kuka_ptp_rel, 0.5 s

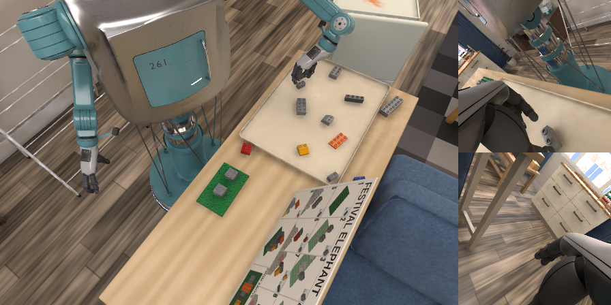R joints -56 -12 19 118 -8 -22 31, 90 -347 695, 0 0 -100, 77 -64 0, 96, tips 15 -12 123, 21 106 124, 4 106 125. L joints -45 49 37 105 97 -86 -105, 173 449 828, 0 0 -100, -1 100 0, 28, tips 15 -17 124, 15 -76 125, 6 -44 74. Torso joints 331. Base. Camera 754 -171 1658, -46 24 -86, 50 87 -3

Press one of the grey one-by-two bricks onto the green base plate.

R: PTP_REL {A1 0.02, A2 0.01, A3 0.00, A4 -0.05, A5 -0.01, A6 0.02, A7 0.00}
L: PTP_REL {A1 1.48, A2 0.44, A3 -4.28, A4 -2.96, A5 -0.73, A6 2.80, A7 -2.22}
L: GRIP(27.4)
